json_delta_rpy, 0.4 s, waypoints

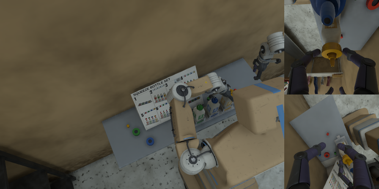R 334 -297 1060, 0 0 -100, -87 50 0, 28, tips 0 -22 146, 0 22 147. L 322 -147 974, 0 -50 -87, 100 0 0, 54, tips 0 36 146, 0 -35 146. Base. Camera -113 416 2286, 45 -7 -89, -40 -91 -13

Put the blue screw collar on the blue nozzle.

{"right": {"position": {"x": 0.1, "y": 0.0, "z": 0.0}, "rotation": {"roll": -0.1, "pitch": 0.0, "yaw": 0.0}, "thumb": {"thumb_x": 0.0, "thumb_y": -0.1, "thumb_z": 0.0}, "index": {"index_x": 0.0, "index_y": -0.4, "index_z": -0.1}}, "left": {"position": {"x": 0.5, "y": 3.7, "z": 18.9}, "thumb": {"thumb_x": 0.0, "thumb_y": 0.2, "thumb_z": 0.0}, "index": {"index_x": 0.0, "index_y": 0.5, "index_z": 0.1}}}
